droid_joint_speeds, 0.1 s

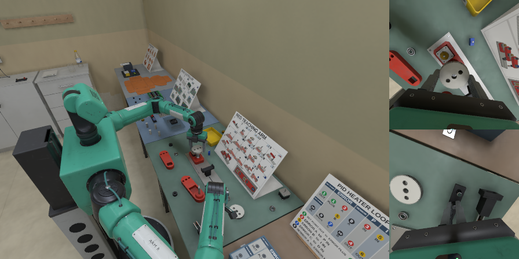R joints 79 69 -90 125 80 -83 -63, 450 -324 830, 0 0 -100, -87 -50 0, 9. L joints 82 29 -79 103 84 -98 117, 557 81 912, 0 0 -100, 69 -72 0, 71. Torso joints 558. Base. Camera 183 -775 1713, 32 75 -58, 91 -42 -4

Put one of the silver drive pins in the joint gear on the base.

[0.00, 0.00, 0.00, 0.00, 0.00, 0.00, 0.00, 1.00, -0.03, 0.01, -0.01, 0.00, -0.03, 0.02, -0.02, 0.44, 0.000, 0.000, 0.000, 0.00]
